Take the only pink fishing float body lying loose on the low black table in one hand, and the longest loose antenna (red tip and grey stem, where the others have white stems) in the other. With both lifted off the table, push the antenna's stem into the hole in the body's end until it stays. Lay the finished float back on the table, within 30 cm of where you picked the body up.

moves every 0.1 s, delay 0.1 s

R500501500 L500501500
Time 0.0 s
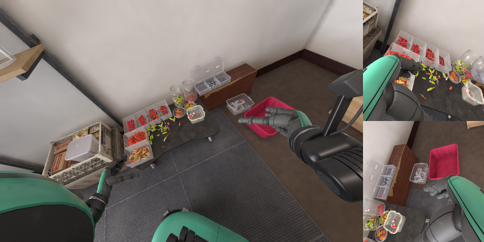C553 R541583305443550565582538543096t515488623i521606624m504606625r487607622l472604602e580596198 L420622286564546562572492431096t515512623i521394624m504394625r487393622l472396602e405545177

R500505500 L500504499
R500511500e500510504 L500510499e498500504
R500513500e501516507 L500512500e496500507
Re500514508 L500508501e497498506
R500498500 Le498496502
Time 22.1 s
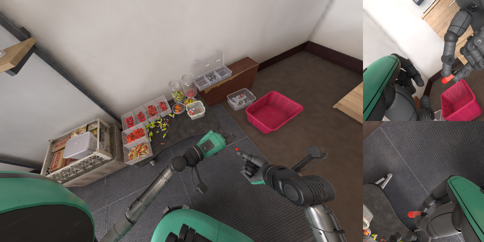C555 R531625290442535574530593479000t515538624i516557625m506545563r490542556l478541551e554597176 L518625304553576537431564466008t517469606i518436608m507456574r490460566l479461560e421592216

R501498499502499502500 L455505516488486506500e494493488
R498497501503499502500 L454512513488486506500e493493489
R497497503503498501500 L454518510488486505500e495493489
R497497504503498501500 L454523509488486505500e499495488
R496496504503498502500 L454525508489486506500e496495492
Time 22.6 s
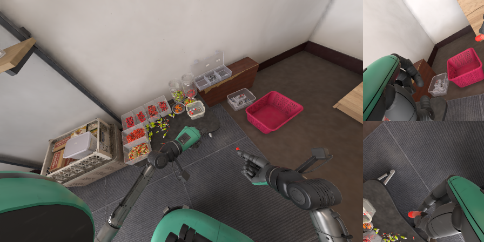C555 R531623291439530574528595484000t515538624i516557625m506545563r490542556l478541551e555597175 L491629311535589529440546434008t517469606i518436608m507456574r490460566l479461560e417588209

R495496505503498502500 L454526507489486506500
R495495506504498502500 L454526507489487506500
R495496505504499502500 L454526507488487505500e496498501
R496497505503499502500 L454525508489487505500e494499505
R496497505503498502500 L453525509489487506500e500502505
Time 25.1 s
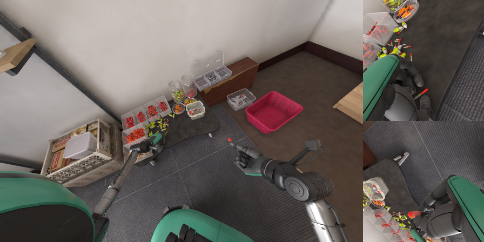C555 R525617297433515572521598499000t515538624i516557625m506545563r490542556l478541551e555598178 L431678330509600498479500402008t517469606i518436608m507456574r490460566l479461560e416593233

hold
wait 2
L500502500
L500503500
L500503500
hold
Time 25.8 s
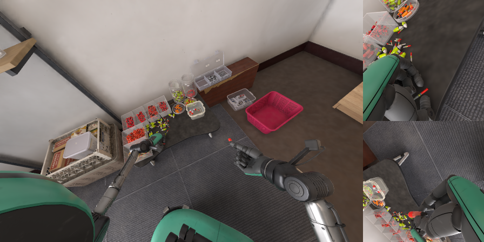C555 R525617297433515572521598499000t515538624i516557625m506545563r490542556l478541551e555598178 L430678330508600498479500402008t517469606i518436608m507456574r490460566l479461560e416593233

L500502500
L500503500
L500503500
Lt500495500i500505500
hold
R499501500
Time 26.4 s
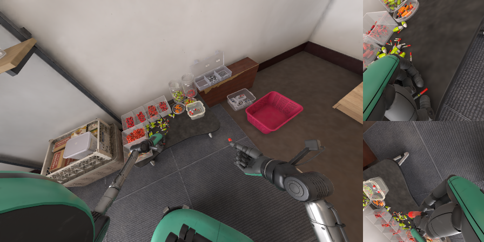C555 R525617297433515572521598499000t515538624i516557625m506545563r490542556l478541551e555598178 L431679330508600499479500402005t517467606i518439608m507456574r490460566l479461560e416593233

Li500505500
hold
Lt500499500i500504500
Lt500498500i500504500
Li500504500
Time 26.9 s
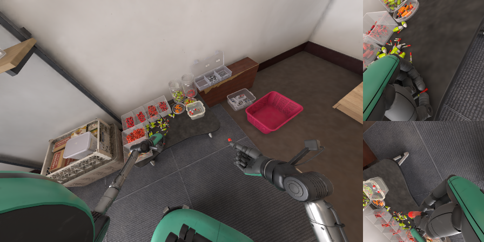C555 R525617297433515572521598499000t515538624i516557625m506545563r490542556l478541551e555598178 L430679330508600499479500402000t517464606i519445607m507456574r490460566l479461560e416593233

Lt500497500i500504500
hold
Lt500499501i500500501
Lt500499499i500501499
Lt501497498i501504498m500500497r500500498l500500498
Li501503498r500500497
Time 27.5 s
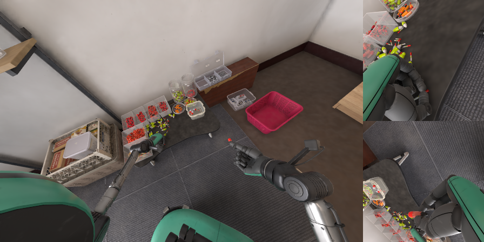C555 R525617297433515572521598499000t515538624i516557625m506545563r490542556l478541551e555598178 L430679330508600499479500402000t517462606i519448607m507456574r490460565l479461559e416593233

Lt501496498i501504498m500500497l500500497
Li500505498m500500497r500500497
Lt500495498m500500497r500500497l501499498
Li501506497m500500497l501499498
Lt500494497m500500497r500500497l501499498
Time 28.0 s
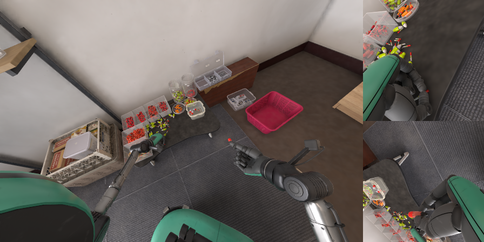C555 R525617297433515572521598499000t515538624i516557625m506545563r490542556l478541551e555598178 L430679330508600499479500402000t518462606i519448608m507456569r491460561l479460555e416593233

L500499499
L500492499m500500497r500500497l500500498
L502482500499499499500
L507474499498498498500t501494497m500500497r499499498l500500498
L512472498497495496500
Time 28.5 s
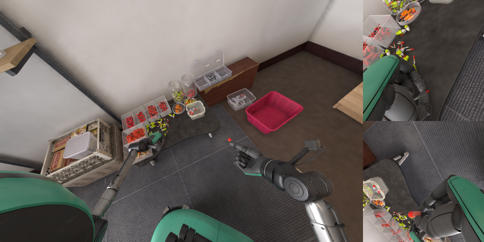C555 R525617297433515572521598499000t515538624i516557625m506545563r490542556l478541551e555598178 L431673330509600498480499402000t518462606i519448608m507456565r491460558l479460553e415592231

L516474497495490494500
L518478496493487492500m500499499r500499499l500499499
L517482496492487492500
L516485497492487492500
L516486498493487491500r500498499l500499499e506502498
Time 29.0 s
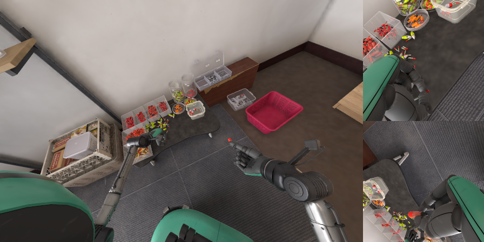C555 R525617297433515572521598499000t515538624i516557625m506545563r490542556l478541551e555598178 L442659328525596489502489401000t518462606i519448608m507455563r490458556l478459551e423595226

L517486498493487491500e499500500
L518486497492487492500e497499501
L518487497492487492500e501501501
L518487498493487491500e504502501
L518488498493487491500e503501501
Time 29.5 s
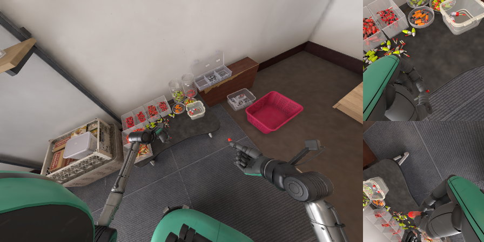C555 R525617297433515572521598499000t515538624i516557625m506545563r490542556l478541551e555598178 L451652326541590486521475405000t518462606i519448608m507455563r490457556l478458551e423595226

L518487498493487491500e499500503
L517487497492487491500e497499503
L518488497492487491500e501501503
L518487498493487492500e505502502
L518488497493487492500e503501502
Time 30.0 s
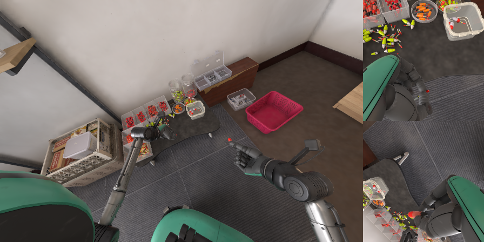C555 R525617297433515572521598499000t515538624i516557625m506545563r490542556l478541551e555598178 L462643325561579488540457419000t518462606i519448608m507455563r490457556l478458551e425596227

L518487497493488491500e500500503
L518487497493488491500e498500504
L518487497492487491500e498500504
L519488497492487491500e498500504
L518488497493487491500e503501502
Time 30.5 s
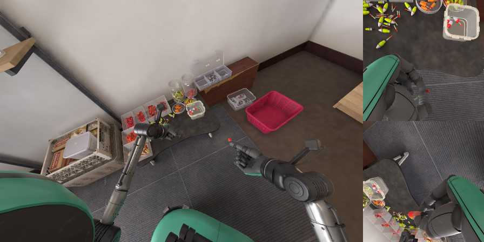C555 R525616297433515572521598499000t515538624i516557625m506545563r490542556l478541551e555597178 L473635324575566495549439437000t518462606i519448608m507455563r490457556l478458551e424596228

L518487497493487491500e507502501
Rt502510497i502489496r500501500 L519487497493487491500e505501502
L519488496493487492500e501501503
L518488496492487492500e500501503
L518487496492487491500e501500504
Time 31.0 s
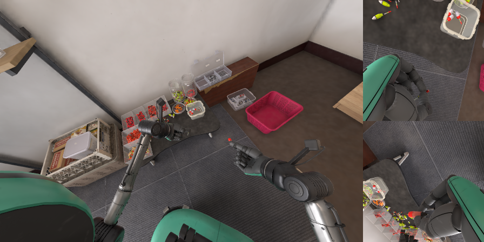C555 R525617297433515572521598499000t515537624i516557625m506545563r490543556l478541551e555598178 L484628323584553507551424459000t518462606i519448608m507455563r490457556l478458551e426596229

L519487496493488491500e501500504
L519487496493488491500e501501504
L519487497493487491500e502501504
L519487497493487491500e502501504
L520487496493487491500e503501504
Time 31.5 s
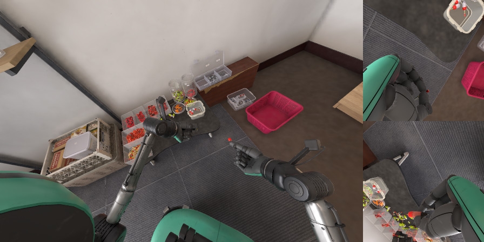C555 R525616297433515572521598499000t515537624i516557625m506545563r490543556l478541551e555597178 L494619321589541522545412482000t518462606i519448608m507455563r490457556l478458551e427597230

L521487495492487491500e505501505
L525485493493488492500e505501506
L531485489494489492500e503501508
L531490484495491494500e503501504
L526499479e505501496
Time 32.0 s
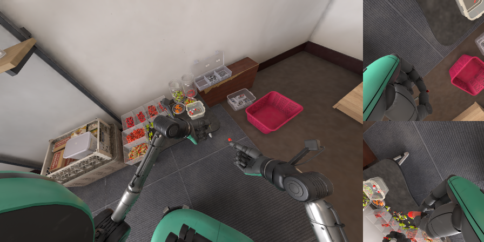C555 R525617297433515572521598499000t515537624i516557625m506545563r490543556l478541551e555598178 L509612317587532537534406501000t518462606i519448608m507455563r490457556l478458551e429597232

L519505479
L513506483
L508505489
hold
hold
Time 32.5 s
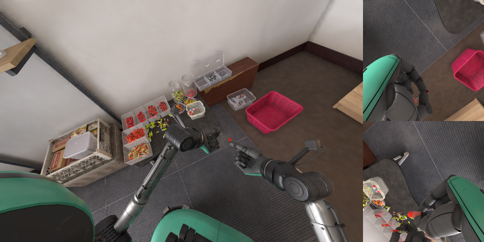C555 R525617297433515572521598499000t515537624i516557625m506545563r490543556l478541551e555598178 L515614310587531538533406502000t518462606i519448608m507455563r490457556l478458551e431598228

hold
L501503501
L504505501501501500500
L506506502
L507507502501501500500
L508508502502501500500
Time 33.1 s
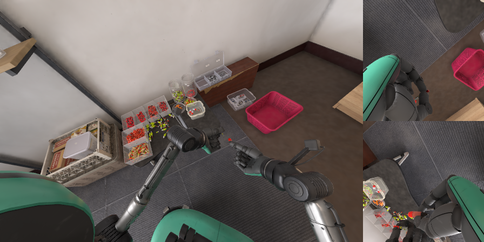C555 R525617297433515572521598499000t515537624i516557625m506545563r490543556l478541551e555598178 L517615310588531537533406501000t518462606i519448608m507455563r490457556l478458551e432598229

L508507502
L506506501
L505505500
hold
hold
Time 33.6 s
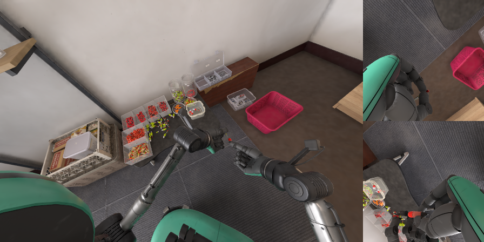C555 R525617297433515572521598499000t515537624i516557625m506545563r490543556l478541551e555598178 L521618311588531537533406499000t518462606i519448608m507455563r490457556l478458551e434598229

hold
L500502499
L501502499
L501502499501500501500
hold
hold
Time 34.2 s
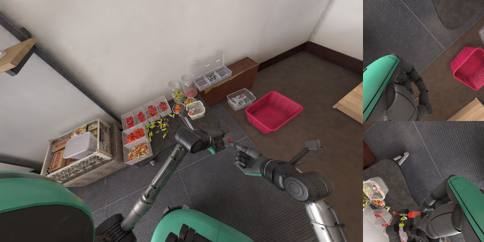C555 R525617297433515572521598499000t515537624i516557625m506545563r490543556l478541551e555598178 L521619311588531537534406498000t518462606i519448608m507455563r490457556l478458551e434598229

L501501500
hold
hold
hold
L500501498
L500501497
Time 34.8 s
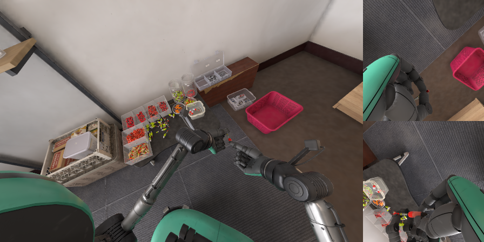C555 R525617297433515572521598499000t515537624i516557625m506545563r490543556l478541551e555598178 L521619311588531537534406498000t518462606i519448608m507455563r490457556l478458551e435598229

L500501497
L501501497
hold
hold
hold
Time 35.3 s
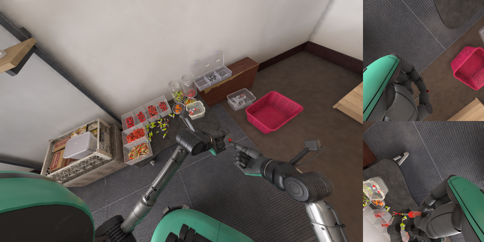C555 R525617297433515572521598499000t515537624i516557625m506545563r490543556l478541551e555597178 L522619310588531537534406498000t518462606i519448608m507455563r490457556l478458551e435598228

hold
L500501499
L500501498
Lt499495497
hold
L500501499
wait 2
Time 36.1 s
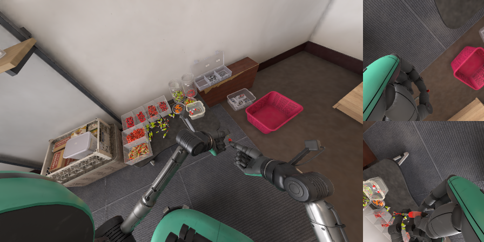C555 R525617297433515572521598499000t515537624i516557625m506545563r490543556l478541551e555597178 L522619309588531537534406498000t518462606i519448608m507455563r490457556l478458551e434598228

L500501499t499492495i502508494
L501501498t499491495i502509494
L501501497t499490495i502510494
hold
L500501497i502510493
L501501497t499490494
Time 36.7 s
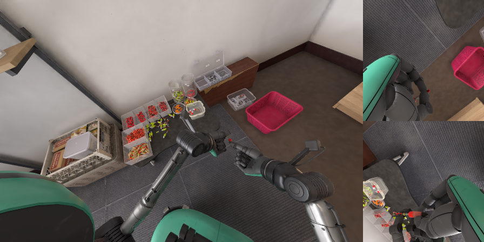C555 R525617297433515572521598499000t515537624i516557625m506545563r490543556l478541551e555597178 L522619308588531537534406498000t518462607i519448608m507455563r490457556l478458551e434598227

L501501497
L501501497
L501501497
L501501496
hold
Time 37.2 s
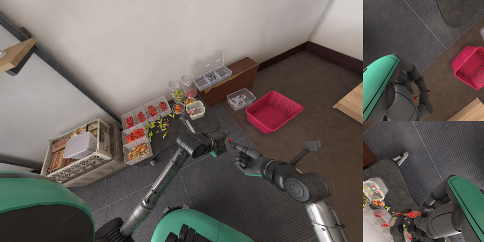C555 R525617297433515572521598499000t514537624i516557625m506545563r490543556l478541551e555597178 L522619307587531537534406498000t519462607i520448608m507455563r490457556l478458551e434598227

hold
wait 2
L500501500
Rt504511497 L500501502t498492495i501509494e498500504
L499502503i501508494e498500505
L499502503e499501503
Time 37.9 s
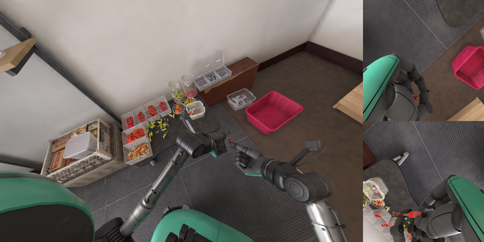C555 R525617297433515572521598499000t515537624i516557625m506545563r490543556l478541551e555597178 L522619308588531537534406498000t519462607i520448608m507455563r490457556l478458551e434598227

Lt499492496i500507495
hold
hold
hold
L500501501t501493496
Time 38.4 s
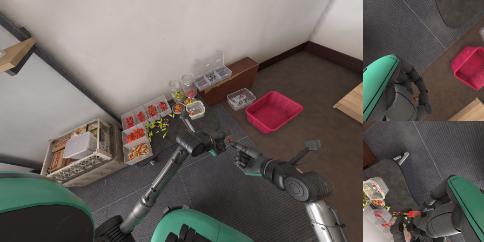C555 R525616297433515572521598499000t516537625i516557625m506545563r490543556l478541551e555597178 L522619309588531537534406498000t517462607i519448608m507455563r490457556l478458551e434598228

hold
L499500502
hold
hold
hold
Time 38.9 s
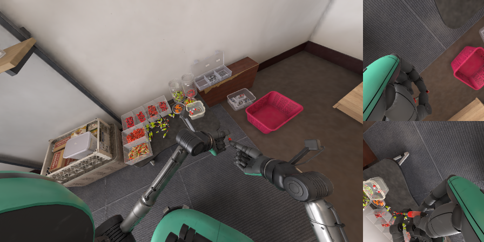C555 R525616297433515572521598499000t516537625i516557625m506545563r490543556l478541551e555598178 L522619309588531537534406498000t517462607i519448608m507455563r490457556l478458551e434598228

Rt501506498i501495498
Rt500501500i500499500
Rt500499500i500501500
Rt500498500i500502500
Rt500498500
Rt500497500i499503500
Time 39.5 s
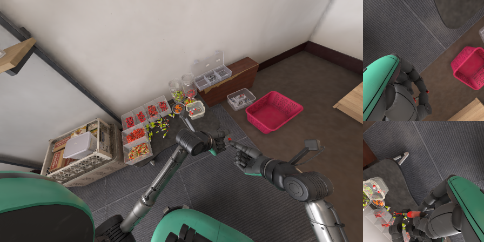C555 R525617297433515572521598499003t516535625i516559625m506545563r490543556l478541551e555598178 L522619309588531537534406498000t517462607i519448608m507455563r490457556l478458551e434598228

Rt500493500i499507500m500498503r500498503l500500502
Ri499505500m500499504r500497504l500499503
Rt499495499i499504500m500499507r500498507l501498506
Rm500500504
Rr500500504l500500503
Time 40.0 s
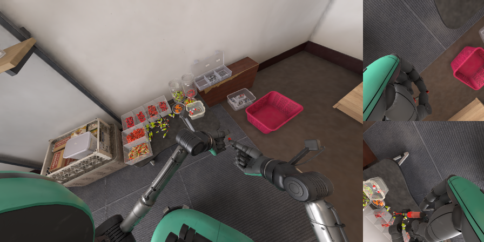C555 R525617297433515572521598499012t515528624i515566625m507544569r490540563l479539556e555597178 L522619309588531537534406498000t517462607i519448608m507455563r490457556l478458551e434598228

Rm500499504l500500502
Rr500500502l500500502
Rr500500502
Rm500500502
Rm500501502l500500501
R501501499 L500501503
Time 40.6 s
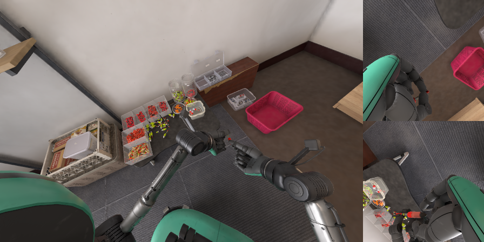C555 R525616297433515572521598499012t515528624i515566625m507543573r490540566l479539559e555598178 L522619309588531537534406498000t517462607i519448608m507455563r490457556l478458551e434598228

R501501498 L498501509
R501501498e505499499 L494503516
R501501497 L489506523500501502500
R502500496 L484510525501503505500
R502500495 L478515523501504510500
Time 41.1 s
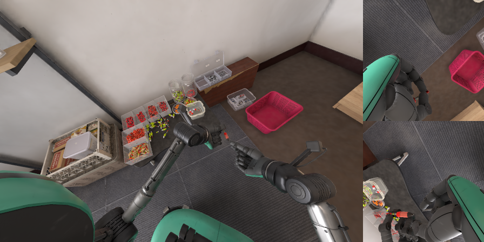C555 R526617296433515572521598499012t515528624i515566625m507543574r490540566l478539560e556597177 L518620317587533536536407498000t517462607i519448608m507455563r490457556l478458551e434598233

R502501494 L476517519501505513500e489497523
R503501494 L478516516501506514500e489496523
R503501493 L480515514502506514500e491496521
R503500492 L481515514502506514500
R504500492 L481516513501506514500
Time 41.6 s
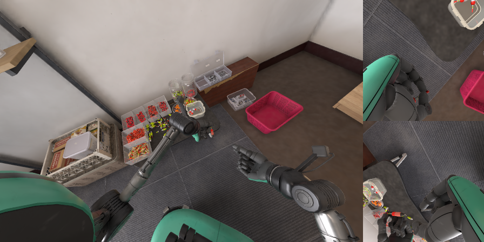C555 R527616292433515572521598499012t515528624i515566625m507543574r490540566l478539560e557596174 L506629326580552528556418491000t517462607i519448608m507455563r490457556l478458551e429597244

R505499492 L481515514501506514500
R506498491 L480515513501506514500
R507497491 L481515513501506514500
R507497490 L481515514502505514500
R507497490 L481515513502505514500
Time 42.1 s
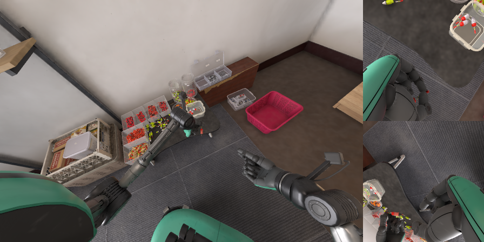C555 R530615288433515573521598499012t515528624i515566625m507543574r490540566l478539560e559594169 L495637334567571521574435482000t517462607i519448608m507455563r490457556l478458551e426594253

R507496491 L482515513501506514500
R507496491 L482515514501506514500
R507497491 L482515513501506514500e497493516
R507497492 L481515513502506514500
R506497493 L481515513502506514500
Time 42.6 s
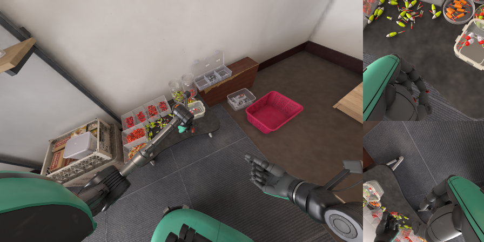C555 R535612282433515572521598499012t515528624i515566625m507543574r490540566l478539560e561591163 L482646341546587516586459471000t517462607i519448608m507455563r490457556l478458551e425591262

R505497494 L482516513501505514500
R506497494 L482516513501505514500
R506497494 L482516513502506514500
R504498494 L482517513502506514500
R504498495 L482519513502506514500
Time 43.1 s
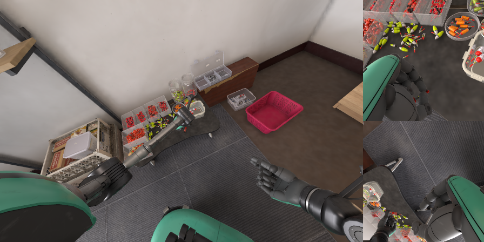C555 R537610279433515572521598499012t515528624i515566625m507543574r490540566l478539560e563590160 L472654347526596514590481461000t517462607i519448608m507455563r490457556l478458551e427589267

R504499496 L482523514501506513500
R503499496 L481529515501505512500
R503499496 L482531514501503508500
R503499497 L486529512
R502499497 L489524509501500501500
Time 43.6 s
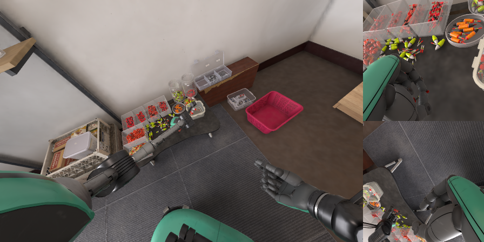C555 R540609277433515572521598499012t515528624i515566625m507543574r490540566l478539560e564588158 L461669355508599513589499454000t517462607i519448608m507455563r490457556l478458551e435588273

R502500497 L492518506
L495511504
L498506502
R500500500
Lt502492496i501506496
